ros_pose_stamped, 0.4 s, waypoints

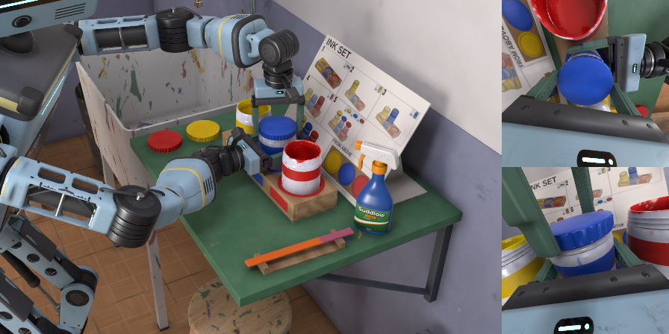R 658 141 946, 85 53 0, 53 -85 -2, 88. L 647 136 999, 1 0 -100, -99 -15 -1, 94. Base. Camera 649 -1237 1854, -4 81 -58, 100 5 0
right_pose: {position: {x: 0.6583, y: 0.1413, z: 0.9464}, orientation: {x: -0.681, y: -0.187, z: -0.679, w: 0.201}}
right_gripper: {position: 0.0879}
left_pose: {position: {x: 0.6473, y: 0.1357, z: 0.9990}, orientation: {x: -0.758, y: 0.652, z: -0.002, w: 0.003}}
left_gripper: {position: 0.0940}
base: {forward: 0.0000, left: 0.0000, turn_left: 0.000}

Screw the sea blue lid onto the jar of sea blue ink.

right_pose: {position: {x: 0.6586, y: 0.1411, z: 0.9464}, orientation: {x: -0.682, y: -0.187, z: -0.678, w: 0.201}}
right_gripper: {position: 0.0744}
left_pose: {position: {x: 0.6475, y: 0.1350, z: 0.9958}, orientation: {x: -0.439, y: 0.898, z: 0.000, w: -0.002}}
left_gripper: {position: 0.0846}
base: {forward: 0.0001, left: 0.0000, turn_left: 0.000}
